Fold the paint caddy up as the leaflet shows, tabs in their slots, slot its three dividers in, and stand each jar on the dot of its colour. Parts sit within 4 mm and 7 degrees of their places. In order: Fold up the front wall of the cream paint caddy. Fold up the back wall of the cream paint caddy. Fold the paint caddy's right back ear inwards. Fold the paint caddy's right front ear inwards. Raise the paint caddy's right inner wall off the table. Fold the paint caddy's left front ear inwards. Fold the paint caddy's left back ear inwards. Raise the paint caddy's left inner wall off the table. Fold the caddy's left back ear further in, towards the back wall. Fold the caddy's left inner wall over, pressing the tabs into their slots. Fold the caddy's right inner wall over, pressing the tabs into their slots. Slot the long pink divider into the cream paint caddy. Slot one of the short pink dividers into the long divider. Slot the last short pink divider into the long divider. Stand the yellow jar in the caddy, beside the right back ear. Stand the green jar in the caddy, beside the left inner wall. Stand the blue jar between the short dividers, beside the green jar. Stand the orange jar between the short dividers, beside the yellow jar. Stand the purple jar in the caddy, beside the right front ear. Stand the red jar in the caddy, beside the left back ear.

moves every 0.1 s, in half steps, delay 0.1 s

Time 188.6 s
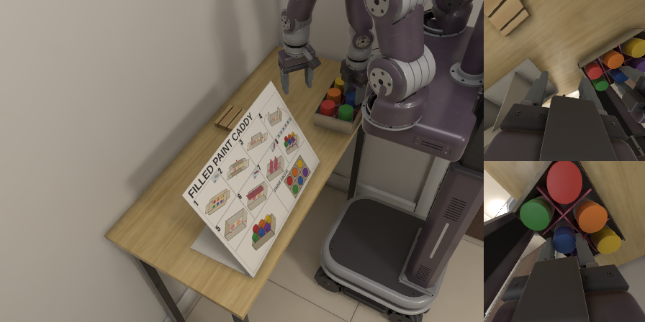C549 R566725504500600500450500587043e563599503 L521702491501600500596499528063e541584462

R500498493
R500500496
hold
R502500499 L503498501
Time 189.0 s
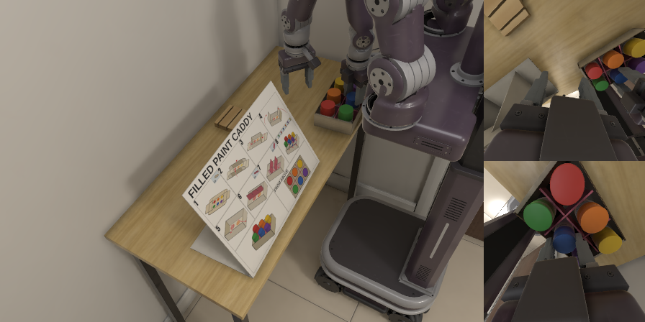C549 R566725503500600500450500587043e563598502 L521702491501600500596500528063e541584462

R502502499
R502504499500500500510 L502498499
R502504499500500500509
R502498499
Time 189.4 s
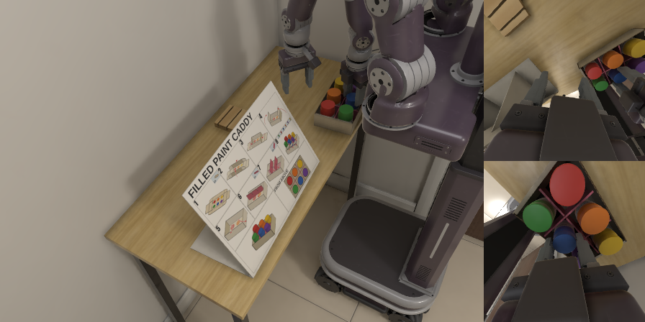C549 R566726502500600500450500587053e562599502 L521702491501600500596500528063e541584462

R502478499
R502456499
R498438504
R495426510500500500505
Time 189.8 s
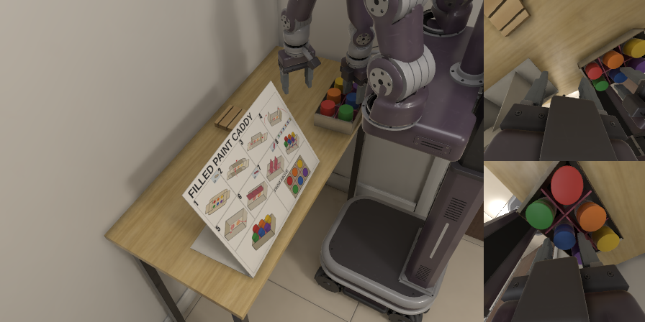C549 R566721502500600500450500587052e565595502 L521702491501600500596499528063e541584462

R490420518e544424517 Le502500499
R487420525e560432517
R489434524e560450512
R494452518
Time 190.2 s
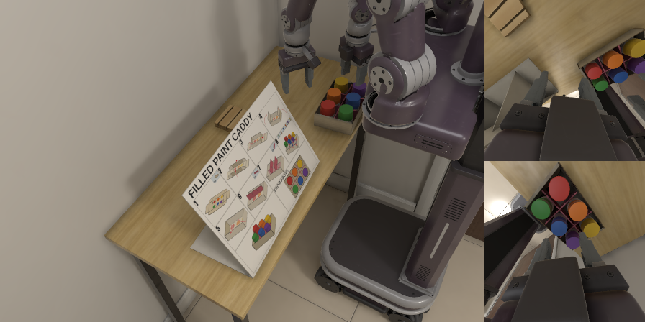C549 R564704506499600500450500587057e576579505 L521702492501600500596499528063e541584462

R496472509
R499492503
hold
hold
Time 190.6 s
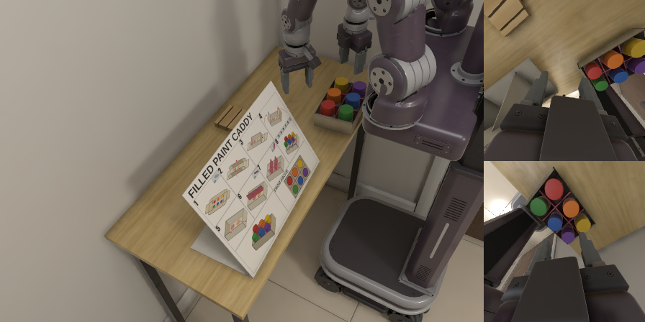C549 R563698509499600500450500587057e583574506 L521702491501600500596500528063e541584462

hold
hold
hold
hold
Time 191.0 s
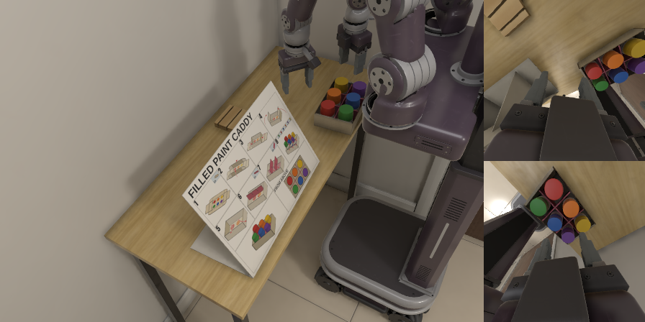C549 R563698509500600500450500587057e582574506 L521702491501600500596500528063e541584462

hold
hold
hold
hold
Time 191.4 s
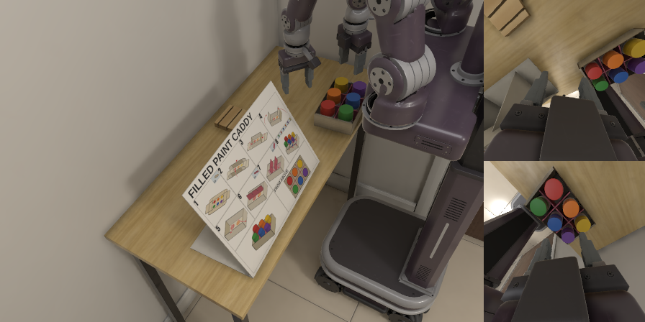C549 R563698509500600500450500587057e582574506 L521702491501600500596500528063e541584462

done
